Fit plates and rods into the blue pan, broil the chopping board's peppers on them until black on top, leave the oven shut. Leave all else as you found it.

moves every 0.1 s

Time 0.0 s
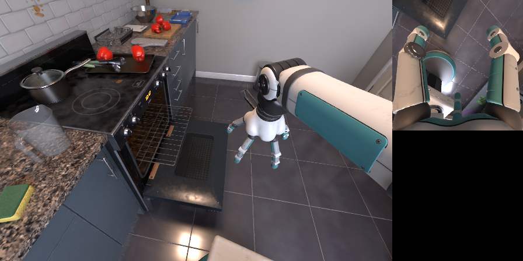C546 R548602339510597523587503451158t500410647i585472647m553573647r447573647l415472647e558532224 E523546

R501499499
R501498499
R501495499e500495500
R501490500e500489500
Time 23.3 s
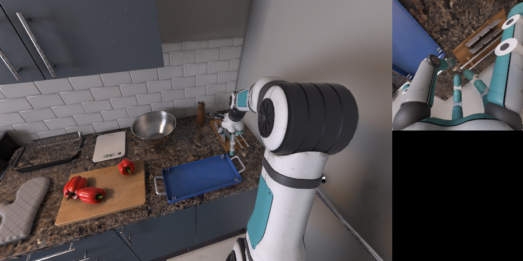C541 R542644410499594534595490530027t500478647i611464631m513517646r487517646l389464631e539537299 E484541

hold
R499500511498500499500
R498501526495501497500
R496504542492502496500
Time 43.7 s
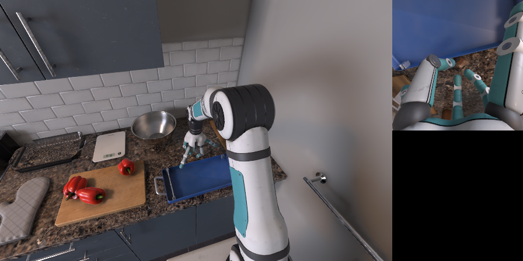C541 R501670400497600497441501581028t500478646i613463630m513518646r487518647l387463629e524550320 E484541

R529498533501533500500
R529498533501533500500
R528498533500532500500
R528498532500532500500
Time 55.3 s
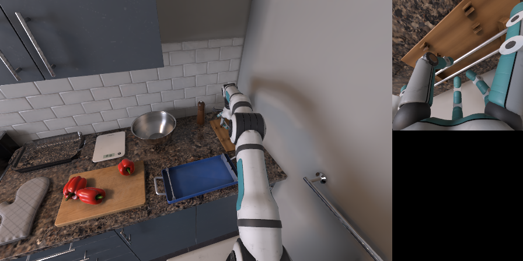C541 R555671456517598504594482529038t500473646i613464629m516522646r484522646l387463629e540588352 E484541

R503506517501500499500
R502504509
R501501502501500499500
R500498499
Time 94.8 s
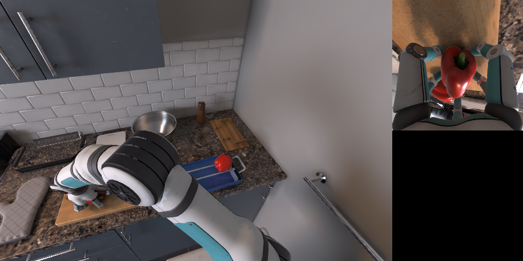C541 R389676343481594529417500444081t500445647i551484647m523530647r469544647l461487648e480559294 E484541

Rt500509498i489504498m495495496r507491498l508503496
Rt500510498i486505497m494492495r509488497l512504495
Rt500508499r508490498
Rl510503497
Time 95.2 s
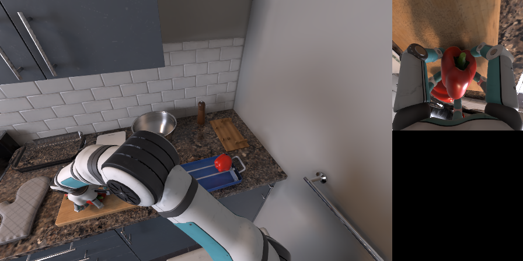C541 R389676343481594528417500444075t500451646i550485646m522530646r471541646l463487645e480559294 E484541

Rt500505500i486503498m493492497l509504498
hold
hold
Rt500505499
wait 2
R501497499
hold
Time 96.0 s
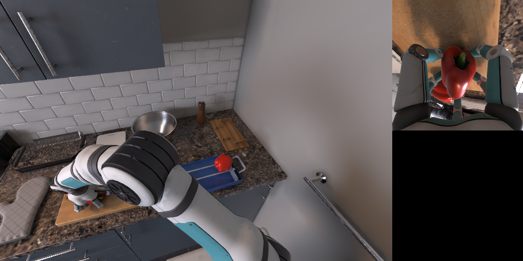C541 R389676343481594529417500444074t500451646i549485646m522529646r471540646l463488646e480559294 E484541

hold
Rm494492497r508492498l508505498
R501497500
R502488500
R503477500
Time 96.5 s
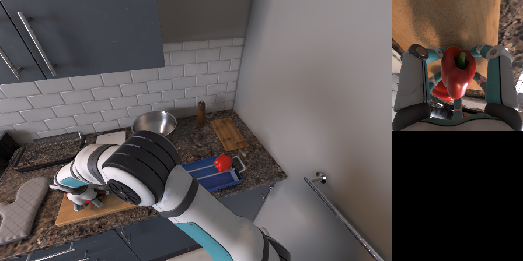C541 R389674343481594529417500444074t500451646i549485646m523529646r471541646l464488646e481558293 E484541

R510466501
R520462504
R535473508
R548488512
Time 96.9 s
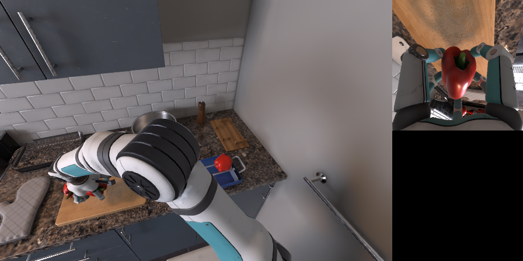C541 R397661345480594529417500444074t500451646i549485646m523529646r471541646l464488646e490550292 E484541

R553496514500499500500
R553497514500498500500
R553498513500497499500
R553498513500496499500
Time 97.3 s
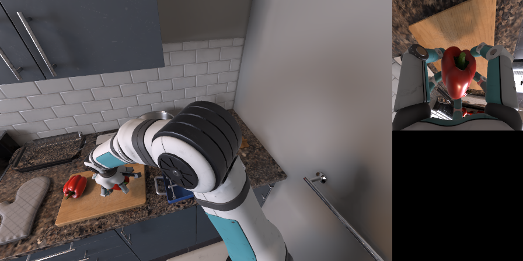C541 R419660351479594528419500441074t500451646i549485646m523529646r471541646l464488646e504542291 E484541

R553497513500495500500i486504497m493493497r508492498l506504498
R554497513500495500500
R554497513500495499500
R553498514500495499500
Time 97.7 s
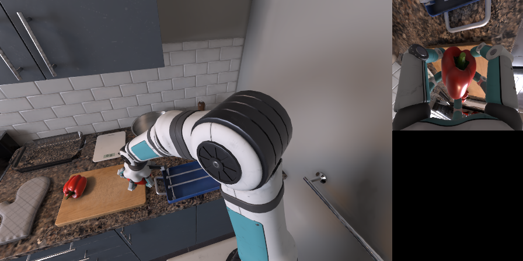C541 R442659357477594526424500435074t500451646i549485646m522529646r471541646l463488646e517537289 E484541

R552498514501495500500
R553497513501495500500
R553497513500495499500
R553498513500495499500
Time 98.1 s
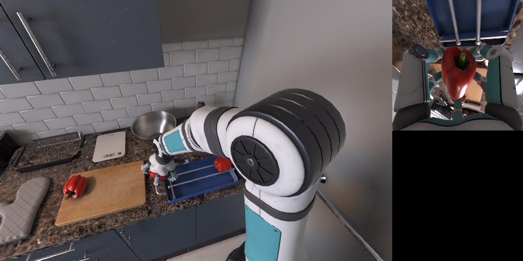C541 R464659363475594525429500430074t500451646i549485646m522529646r471541646l463488646e526535285 E484541

R553498514500495499500
R553498514500495499500
R553499513500495499500
R552501513501495500500i487504497m492492497r508491498l505504499
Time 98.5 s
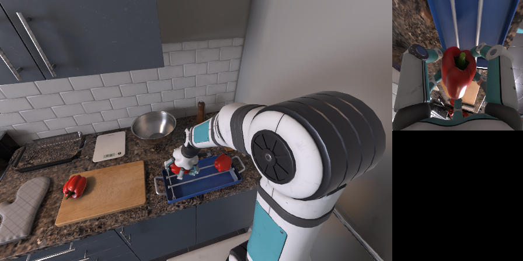C541 R486659369474594523434500425074t500451646i549485646m522529646r471541646l463488646e532534283 E484541

R549509512
R543517511500498499500
R531518508
R520515505i486505497
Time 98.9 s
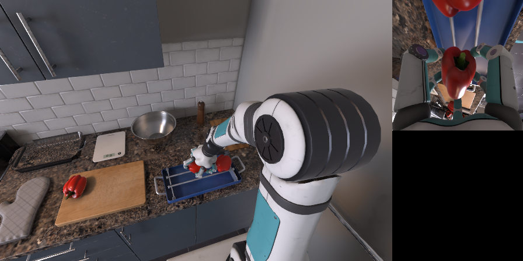C541 R504665374473594522437500422074t500451646i549485646m522530646r471541646l463488646e534535289 E484541

R510508501
hold
hold
hold
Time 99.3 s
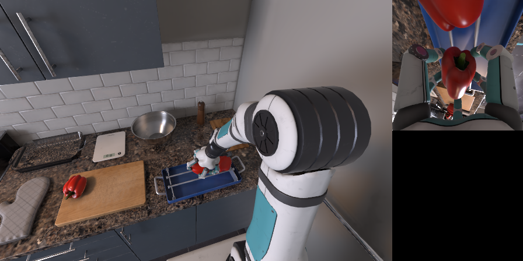C541 R506667375473594522437500422074t500451646i549485646m522530646r471541646l463488646e534535291 E484541

hold
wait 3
R500499500
Ri486504497r510492498
hold
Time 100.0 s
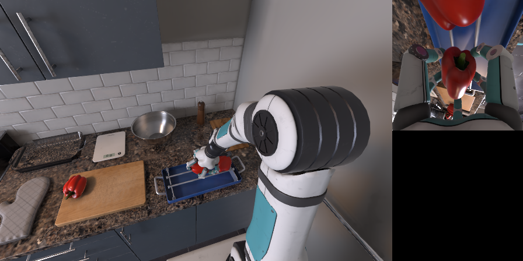C541 R506667375473594522437500422074t500451646i549485646m522530646r471541646l463488646e534535291 E484541

hold
R502500499
R502503499
R501504499
R501504499
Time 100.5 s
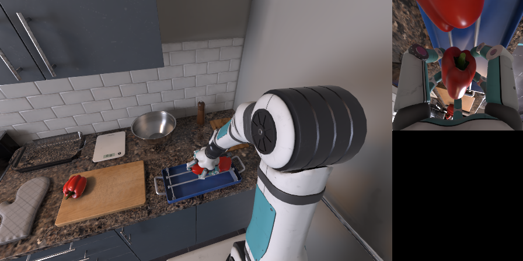C541 R506668375473594522437500422075t500451646i549485646m522530646r471541646l463489646e534535292 E484541

R501504499501500500500
R502504499
R501504499
R501504499
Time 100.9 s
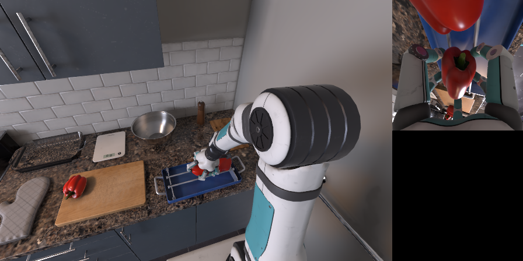C541 R506671375473594523437501422075t500451646i549485646m522530646r471541646l463489646e534536293 E484541

R501504499
R501504499
R501504499
R501498499i488504498
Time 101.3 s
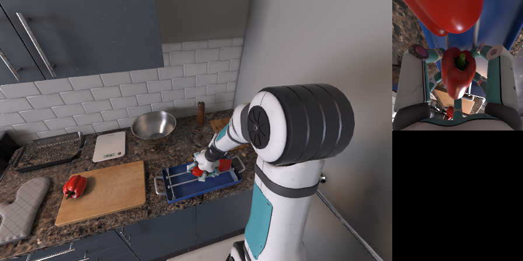C541 R506672375474594523437501422075t500451646i548486645m522530646r471542646l463489646e533536295 E484541

hold
hold
Ri486504497m493493496
hold
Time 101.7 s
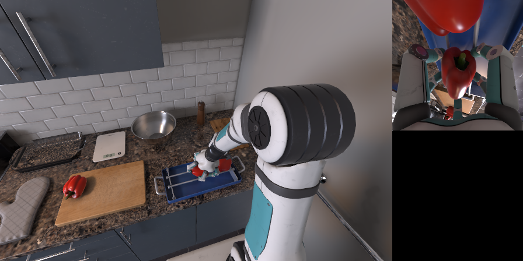C541 R506672375474594523437501422075t500451646i549486646m522530646r471541646l463489646e534536294 E484541

hold
Rt500502499i491503498m495495498r506494498l504502499
Rt500501500i498501500m499499500r501499500l501501500
R501498499t500499500i501500500m500500501r500501500l499500500
R502496498m500501500r500501500l499500500
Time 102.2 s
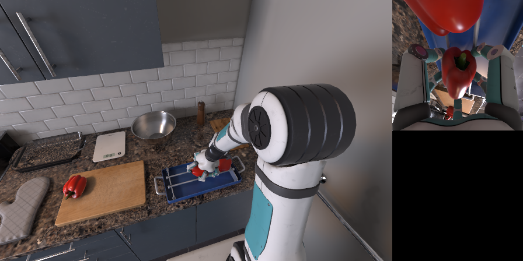C541 R506672375473594523437501422077t500451646i550486646m523531647r470542646l462488646e534536294 E484541

R504488496t500499500r500501500l499500500
R507477494t500499500i500499500m500501499r500501500l499500500
R510463491t500496500i503498500m502503500r498503500l496499500
R508454488t500491500i507496500m506509500r495506500l490497500
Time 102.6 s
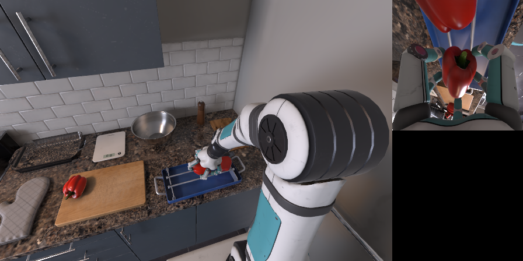C541 R509662372473594523437501422081t500449646i552485646m524533646r470544646l461488646e536534284 E484541

R488459486499500501500t500489500i508496500m510514500r494507500l485495500
R463471486497501502500t500494500i505498500m509513500r496504500l487495500
R445486489496501502500t500499500i501499500r498501500
R439497491496501502500i499500500r500498500l496498500
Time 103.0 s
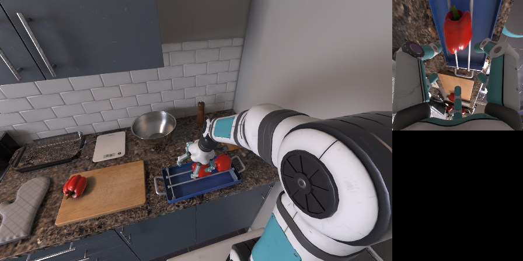C541 R496649367472594520436498423102t500440646i558481646m533546647r465549646l447483646e536533274 E484541

R437502492497501503500i498500500r501498500l498499500
R437502491497502503500i497501500
R437501491497502503500
R436501491497502503500
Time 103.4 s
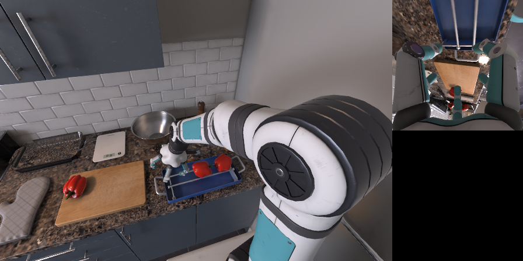C541 R468650363470594517434493425101t500441646i556482646m534547646r465548646l445482646e531533281 E484541

R436501491497502502500
R437502491498502502500
R437502491498503502500
R437501491498503502500
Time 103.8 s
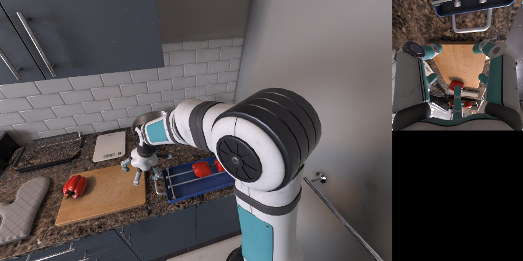C541 R441651359469594515431489428101t500441646i555482646m534547646r465548646l445482646e520536289 E484541

R437501491498503502500
R437501491498503502500
R437501491499504502500
R437501491499504502500
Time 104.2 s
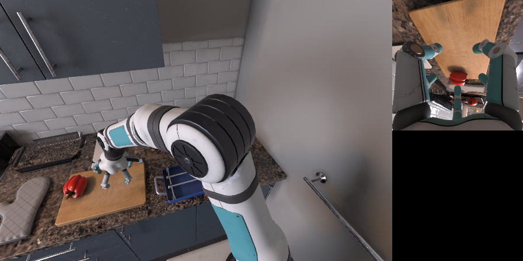C541 R413652355469594514428486432101t500441646i555482646m534547646r465548646l445482646e505543294 E484541

R438501490499504502500
R439501490500504502500
R442500491500504502500
R448500492500504502500
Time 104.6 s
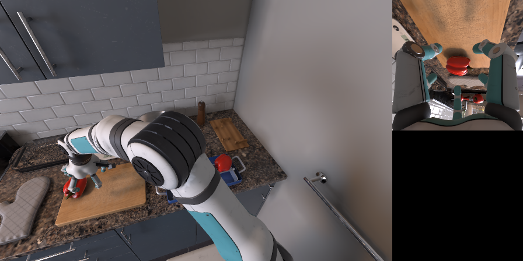C541 R386652351469594515424485437101t500441646i555482646m534547646r465548646l445482646e489553297 E484541

R461500494500503502500
R475499495500502502500
R489498498
R497499499
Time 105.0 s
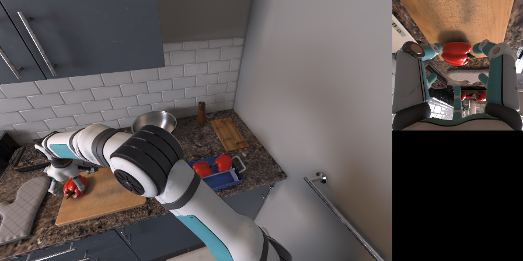C541 R374653350468593516422483440101t500441646i555482646m534547646r465548646l445482646e481559298 E484541

R501499499
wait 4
R502498500
hold
R502498499
hold
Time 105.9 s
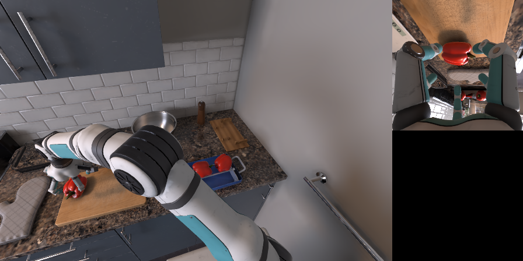C541 R373653350467593516422483440101t500441646i555482646m534547646r465548646l445482646e481559298 E484541

hold
hold
R498509502t500497500i504499500m502503500r498503500l496499500
R494519505t500494500i506498500m504505500r496505500l493498500
R491526506l494498500
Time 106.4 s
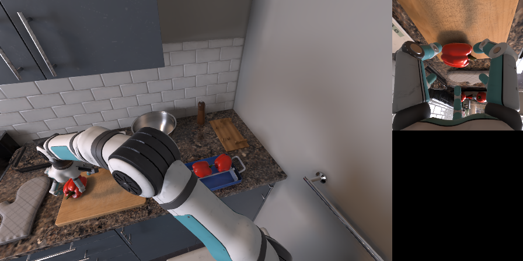C541 R372657351467593516422483440106t500438646i558481646m536549647r464550647l442481647e479562299 E484541

R491526506r498503500
R491527506500500500500
R491526507
R492524506
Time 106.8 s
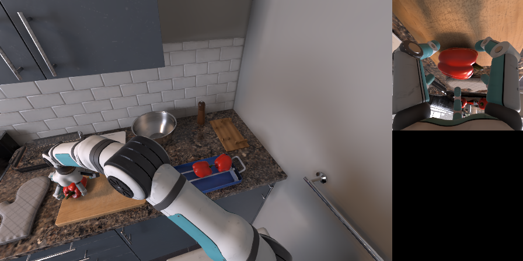C541 R367669354468593516422483440113t500435646i561480646m538552646r462552647l439480647e473571302 E484541

R494519505
R497510502
hold
hold
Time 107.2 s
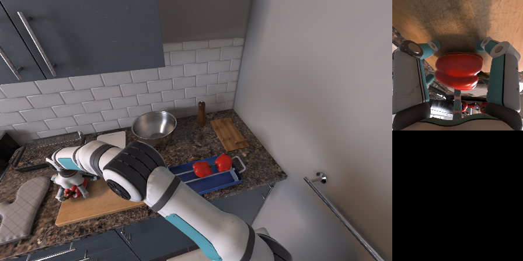C541 R365675355468593516422483440113t500435646i561480646m538553646r462552647l439480647e470575304 E484541

hold
Rt500503500i498501500m499498500r501498500l502501500
Rt500507500i494502500m497495500r503496500l505502500
Rt500510500i491503500m495493500r505493500l508503500
Rt500511500i489503500m493491500r506491500l510503500
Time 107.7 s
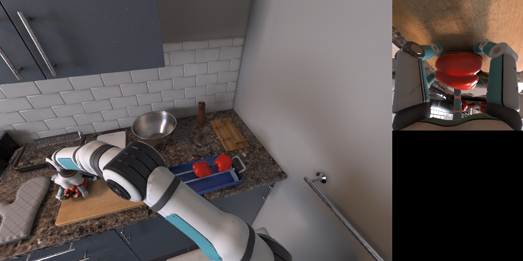C541 R365675355468593516422483440101t500443646i555482646m535548646r465548647l444482647e470575304 E484541

Rt500511500i489503500m493490500r507490500l511503500
Rt500511500i489504500m500500501r507490500l512503500
Rt500511500i501500500m501501500r507490500l499500500
Rt500498500r505494500l499500500
